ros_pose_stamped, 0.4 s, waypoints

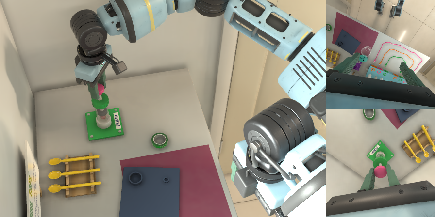R 550 -552 156, 1 0 -100, 72 70 0, 30. L 433 -17 366, 0 0 -100, 0 100 0, 110. Base. Camera 724 257 1087, -25 -57 -78, -91 41 -1
right_pose: {position: {x: 0.5497, y: -0.5518, z: 0.1559}, orientation: {x: 0.389, y: 0.921, z: 0.000, w: 0.004}}
right_gripper: {position: 0.0303}
left_pose: {position: {x: 0.4327, y: -0.0175, z: 0.3664}, orientation: {x: 0.001, y: -1.000, z: 0.000, w: 0.000}}
left_gripper: {position: 0.1100}
base: {forward: 0.0000, left: 0.0000, turn_left: 0.000}

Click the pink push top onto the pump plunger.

right_pose: {position: {x: 0.5490, y: -0.5515, z: 0.1666}, orientation: {x: 0.389, y: 0.921, z: -0.001, w: 0.003}}
right_gripper: {position: 0.0203}
left_pose: {position: {x: 0.4320, y: -0.0172, z: 0.3667}, orientation: {x: 0.001, y: -1.000, z: 0.000, w: 0.000}}
base: {forward: -0.0002, left: 0.0000, turn_left: 0.000}
